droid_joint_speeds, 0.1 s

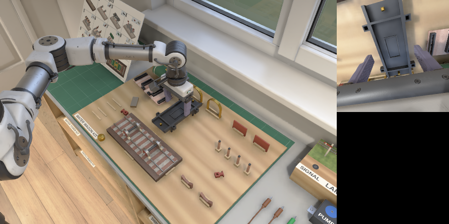R joints -43 86 95 97 -85 -86 -46, 761 -52 81, -1 0 -100, 16 99 0, 86. Torso joints 643. Base. Camera 236 -476 817, 49 44 -75, 62 -78 -5

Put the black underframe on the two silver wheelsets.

[0.01, 0.00, 0.01, -0.04, -0.03, -0.04, 0.03, 0.22, 0.000, 0.000, 0.000, 0.00]
